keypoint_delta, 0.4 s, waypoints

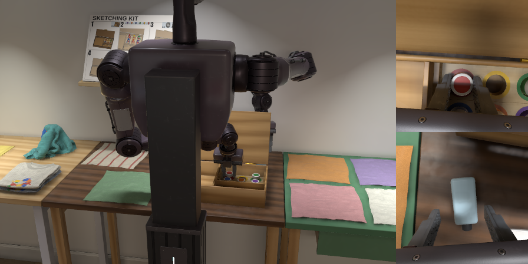R 264 729 1661, 1 98 -17, -100 0 -5, 62. L 118 772 1524, 7 94 34, 98 0 -21, 29. Base. Camera 814, 0 36 93, 100 1 0

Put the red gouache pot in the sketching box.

R500500500 L500500501514501496485501502 B500500500
